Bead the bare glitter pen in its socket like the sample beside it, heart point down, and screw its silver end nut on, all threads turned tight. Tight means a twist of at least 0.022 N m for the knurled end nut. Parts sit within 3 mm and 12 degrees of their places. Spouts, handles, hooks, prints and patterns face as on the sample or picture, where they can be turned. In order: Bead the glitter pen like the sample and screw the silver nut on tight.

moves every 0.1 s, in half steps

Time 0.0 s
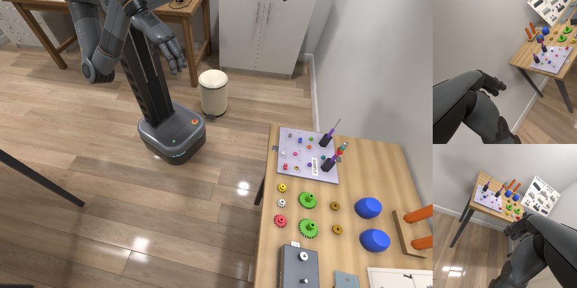C555 R457591393500600499580500440096t517487622i529606624m506607625r482607621e383615414 L542569458500600500420500560096t517513622i529394623m506393625r482393621e522564554

hold
B503500497
B509500488
B519500475
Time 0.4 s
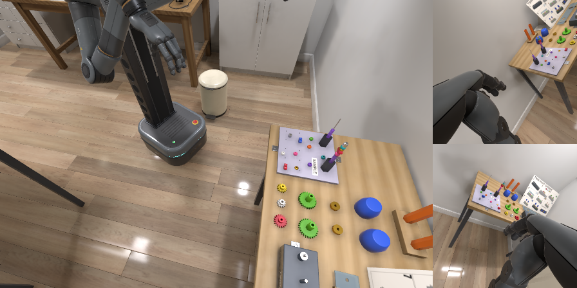C555 R456591391500600499579500439096t517487622i529606624m506607625r482607621e383615413 L543568454500600499421501562096t517513622i529394623m506393625r482393621e524564552

B529499461
R503504490 L504504489 B537498449
B544497440
B550497435
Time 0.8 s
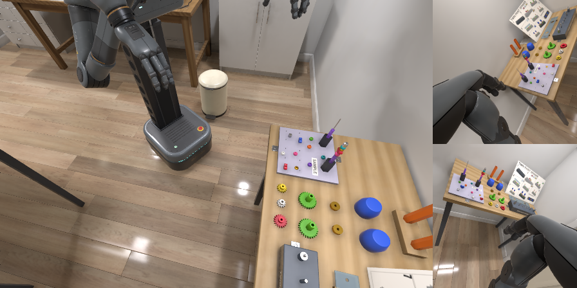C555 R450591375499600499570500429096t517487622i529606624m506607625r482607621e381615407 L545569426500600499430500572096t517513622i529394623m506393625r482393621e540564523

B555496431
R498502499 B558496426
B560496423
B560496424
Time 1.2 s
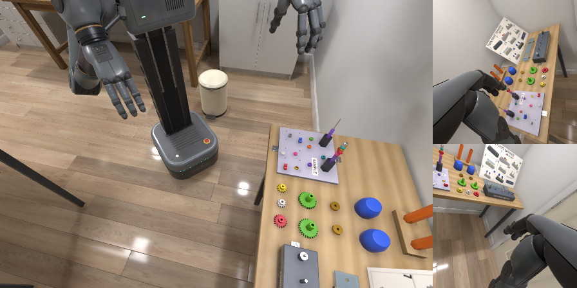C555 R435591347499600500550500414096t517487622i529606624m506607625r482607621e376615397 L540569373500600500450500587096t517513622i529394623m506393625r482393621e557564476

B558496424
L496498500 B555496428
B550496435
B544497445
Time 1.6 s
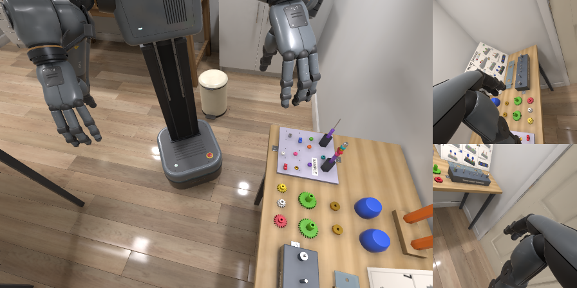C555 R416592328499600500531500405096t517487622i529606623m506607625r482607621e370615389 L524569330500600500470500595096t517513622i529394623m506393625r482393621e563564426

R500498504 L499498506 B537498455
R502496505 B529498466
L503498506 B519499476
B510499488
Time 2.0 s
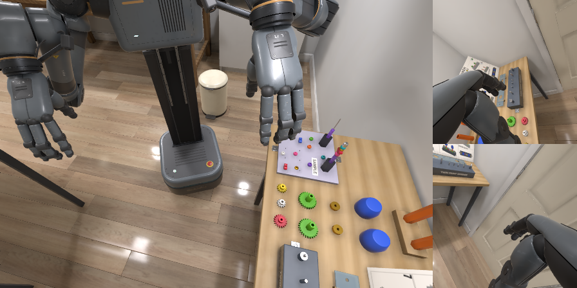C555 R407592319499600500522500402096t517487622i529606623m506607625r482607621e366615385 L515569312500600500479500598096t517513622i529394623m506393625r482393621e562564400

R501496507 L502496508
R503496506
R503498504
hold
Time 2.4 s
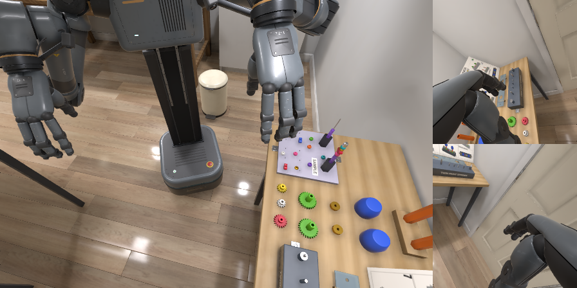C555 R408591320499600500522500402096t517487622i529606624m506607625r482607621e366615384 L515569313500600500479500598096t517513622i529394623m506393625r482393621e563564399

hold
hold
hold
hold
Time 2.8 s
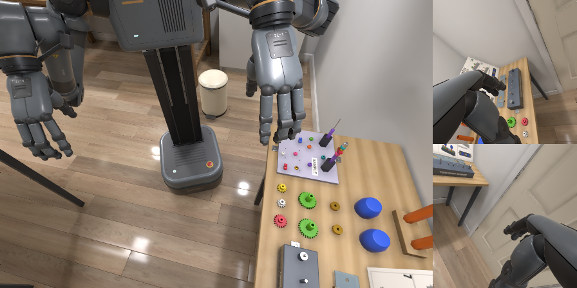C555 R407591320499600500522500402096t517487622i529606623m506607625r482607621e366615384 L515569313500600500479500598096t517513622i529394623m506393625r482393621e562564399

hold
B500500500
Lm500502500
Lm500519499r501511502
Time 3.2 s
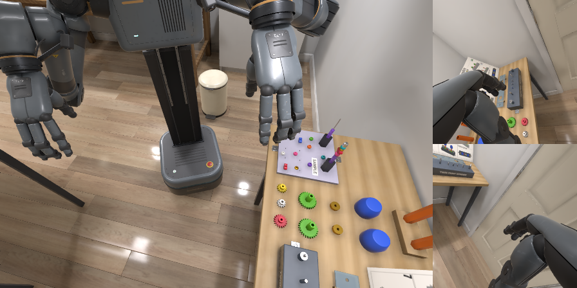C555 R407591320499600500521500402096t517487622i529606623m506607625r482607621e366615384 L515569313500600500479500598096t517513622i529394623m506393625r482393621e562564399

Lm500544486r504542495
Li500501500m500556464r505564468
Lm500544457r504554450
Lm500521467r501527455
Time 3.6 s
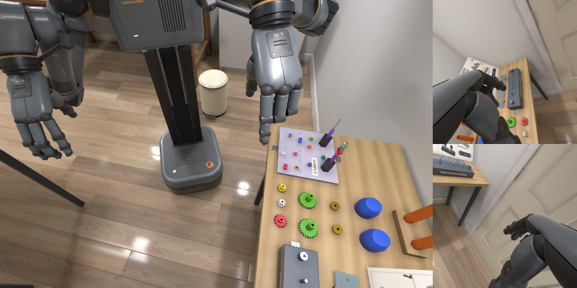C555 R407591320499600500521500402096t517487622i529606624m506607625r482607621e366615384 L515569313500600500479500598072t517513622i529395624m506454587r487459584e562564399

hold
Lm500502493r500501492
Li500501501m500500495r500499494
L505508503t500494502i499511502
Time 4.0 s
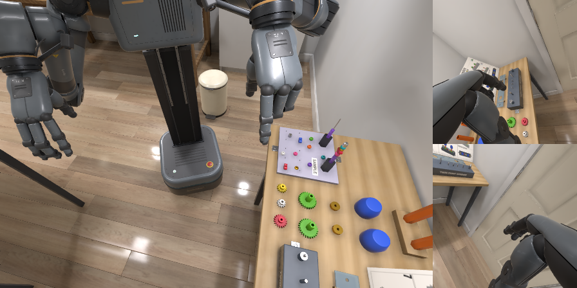C555 R407591320499600500521500402096t517487622i529606624m506607625r482607621e366615384 L515569313500600500479500598071t517513622i529395624m506457577r487461570e562564399

L513520510t500489502i499517500r500499497
L523532515t500488502i499514499
L532544520t500489500i499510493
L539558524t500490495i500510487
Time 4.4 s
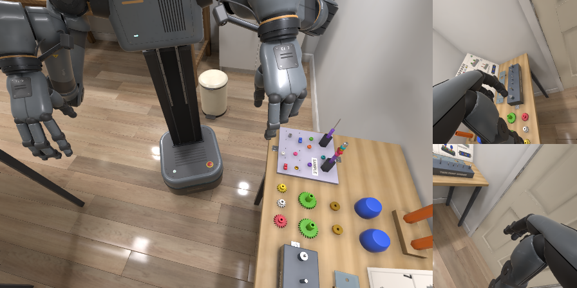C555 R407591320499600500521500402096t517487622i529606624m506607625r482607621e366615384 L520577316500600500479500598047t517499624i527414621m506456575r487460567e565567405

L543566529t500491491i499511486
L549572532t500489485i499510490
L550574533t500489487i499510496
L549576532t500489492i499510499
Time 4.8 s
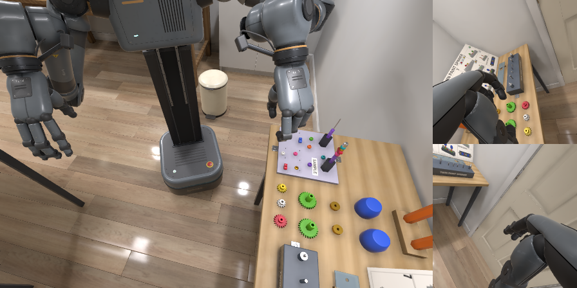C555 R407591320499600500522500402096t517487622i529606624m506607625r482607621e366615384 L531593323500600499479500598026t517485609i526428609m506456575r487460567e570571421

L549574532t500489497i500505500
L549574532t500489499i500505500
L549574532t500496499i500502499
L551574531501498498500t500495498i499509497m500500498r500500498e504496559
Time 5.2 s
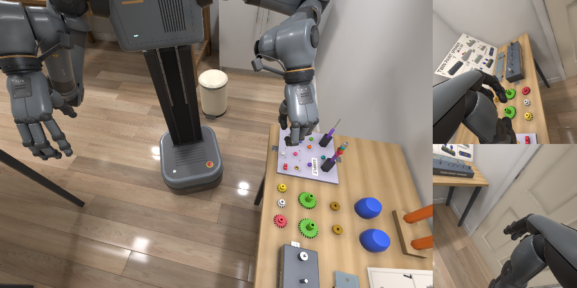C555 R407591320499600500522500402096t517487622i529606623m506607625r482607621e366615384 L541609330500600500479500598013t517475607i526434608m506456575r487460567e572573436

L551572531t500502500i500502500m500500501r500500501
L549574532t500499500m500500501r500500501
L549576532t500498501m500500501r500500501
L549574532t501496499i500504499m500500499r500500499
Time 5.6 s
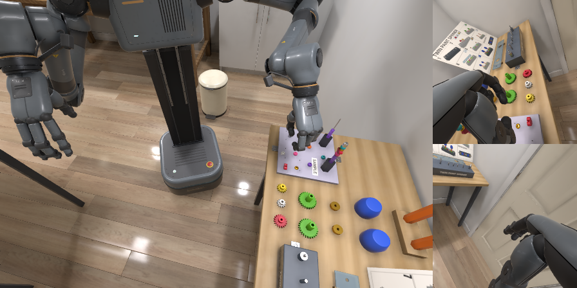C555 R407591320499600500521500402096t517487622i529606623m506607625r482607621e366615384 L552625336500600500478500598011t517473608i526436609m506456575r487460567e571573447

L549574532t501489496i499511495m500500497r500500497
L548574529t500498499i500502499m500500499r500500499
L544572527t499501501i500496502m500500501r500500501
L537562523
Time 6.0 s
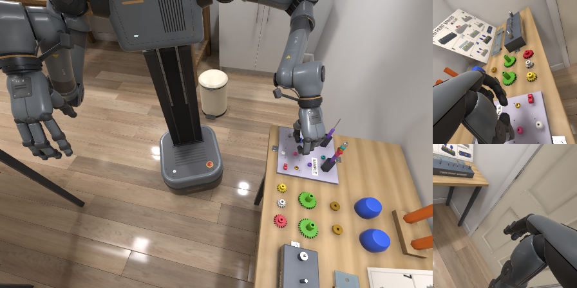C555 R407591320499600500521500402096t517487622i529606623m506607625r482607621e366615384 L561639342500600500478500598004t518469606i525440607m506456574r487460566e570575454

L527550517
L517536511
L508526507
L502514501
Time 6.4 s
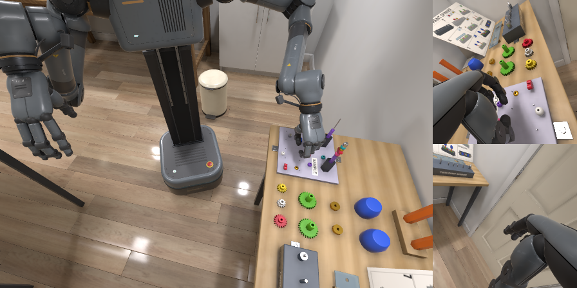C555 R407591320499600500521500402096t517487622i529606624m506607625r482607621e366615384 L565648345500600500478500598009t517471607i525436609m506456575r487460567e568578456

L500504500
hold
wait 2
L505498498500496496500
L513496498500492491500
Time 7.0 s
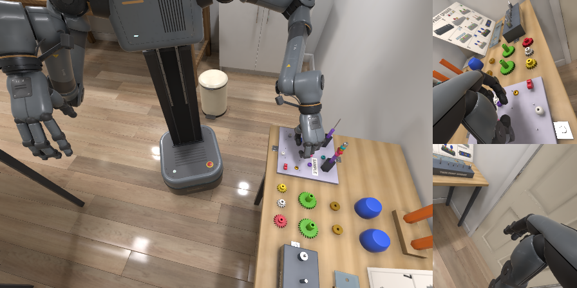C555 R407591320499600500521500402096t517487622i529606623m506607625r482607621e366615384 L566648344501600500477500597009t517471607i525436609m506456575r487460567e568579456

L522494498501486487500
L530494496500484484500
L534496496500480479500
L537498495499478477500
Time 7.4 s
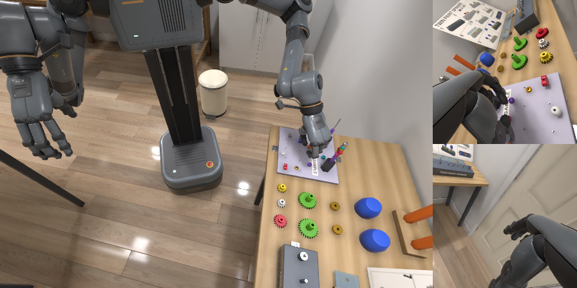C555 R407591320499600500521500402096t517487622i529606624m506607625r482607621e366615384 L572647344513599501466504594009t517471607i525436609m506456575r487460567e567583455

L530504496500480479500
L520510497500486484500
L512512500500490488500
L504510500499494493500
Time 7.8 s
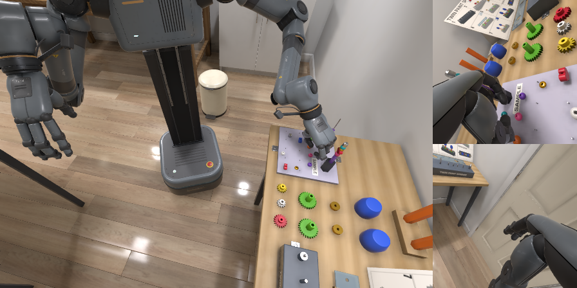C555 R407591320499600500521500402096t517487622i529606623m506607625r482607621e366615384 L578648343525597503456509589009t517471607i525436609m506456575r487460567e565588453

L500504500
hold
hold
L500516500
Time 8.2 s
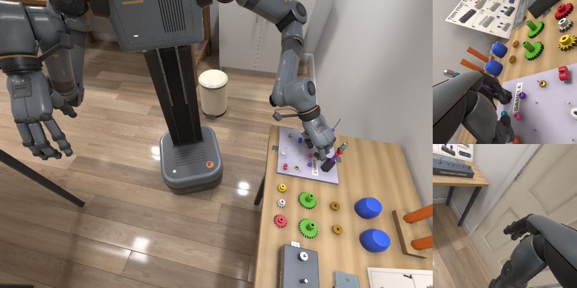C555 R407591320499600500521500402096t517487622i529606623m506607625r482607621e366615384 L578649343526596503455509589009t517471607i525436609m506456575r487460567e564589453

L502530501
L503534502
L503530502e496508495
L502522501
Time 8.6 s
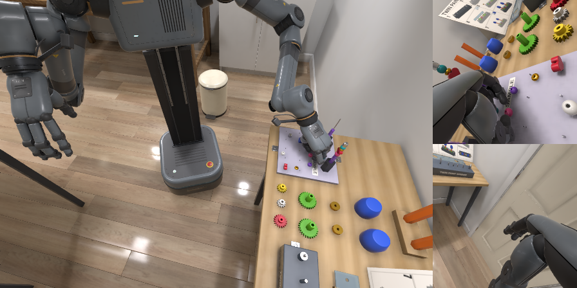C555 R407591320499600500521500402096t517487622i529606623m506607625r482607621e366615384 L578656343526596503455509589009t517471607i525436609m506456575r487460567e563592452

L500514500
hold
L500502500
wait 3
Lt500495500i499505500
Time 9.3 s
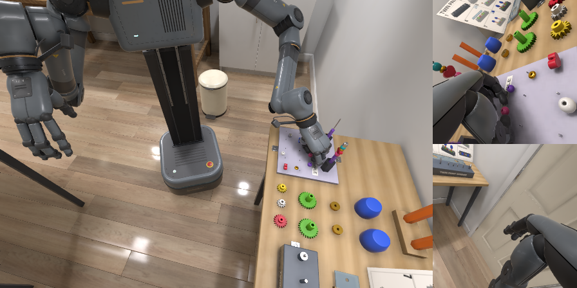C555 R407591320499600500521500402096t517487622i529606623m506607625r482607621e366615384 L578657343526597503455509589009t517471607i525436609m506456575r487460567e562593452

hold
Li499505499
Li499505499
Lt501501500i500502499
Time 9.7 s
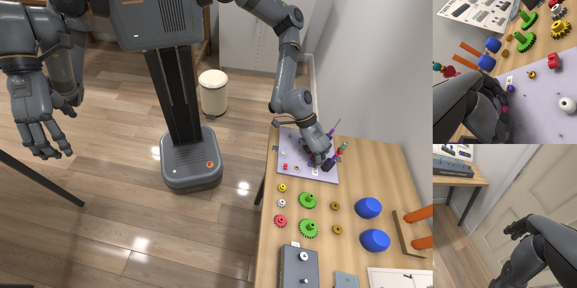C555 R407591320499600500521500402096t517487622i529606624m506607625r482607621e366615384 L578657343526597503455509589002t517467608i525442609m506456575r487460567e562593452

Lt501499498i500503498m500500497r500500497
Lt501497498i500503498
Lt501495498i500504499m500500497r500500497
Lm500500497r500500497
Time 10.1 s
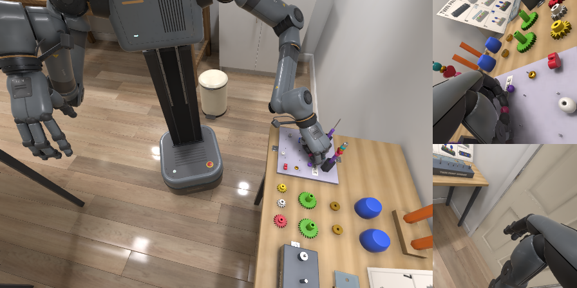C555 R407591320499600500521500402096t517487622i529606624m506607625r482607621e366615384 L578657343526597503455509589002t517467607i525443609m506456572r487460564e562593452

Lm500500497r500500497
Li499504498m500500497r500500497
L500496500t500495499m500500497r500500497
L500490500m500500497
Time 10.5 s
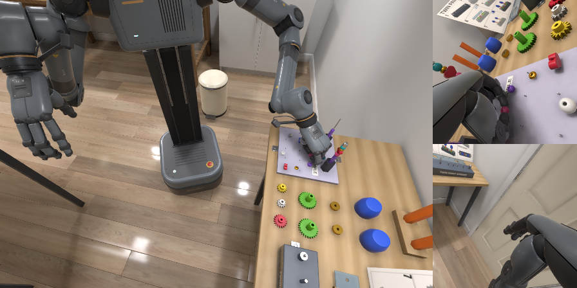C555 R407591320499600500521500402096t517487622i529606623m506607625r482607621e366615384 L578657343526597503455509589001t517467607i525443609m506456568r487460560e562592452

L498478499m500500497r500499497
L494464499
L494448499m500500497
L496434500r500499499
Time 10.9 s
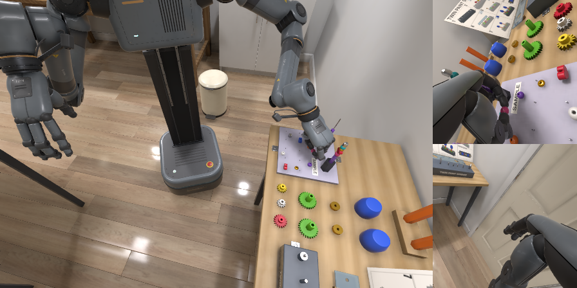C555 R407591320499600500521500402096t517487622i529606624m506607625r482607621e366615384 L577648343526596503455510589001t516467607i525443609m506456565r487459558e564589453

L498422499
L500414500e520454502
L510414508e520446509
L523422520
